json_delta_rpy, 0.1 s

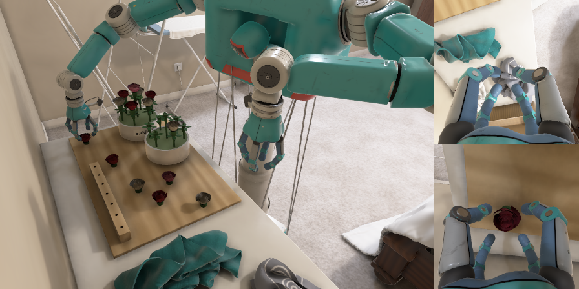R 455 -522 65, 0 0 -100, 79 62 0, 59, tips 0 -36 123, 37 0 123, 0 36 123, -36 0 123. L 390 238 310, -1 0 -100, -97 -25 1, 26, tips 0 20 123, 20 0 123, 0 -20 123, -20 0 123. Base. Camera 849 507 723, -62 -53 -58, -67 74 4

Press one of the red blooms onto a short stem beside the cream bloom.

{"right": {"position": {"x": 0.0, "y": -0.1, "z": -3.2}}}
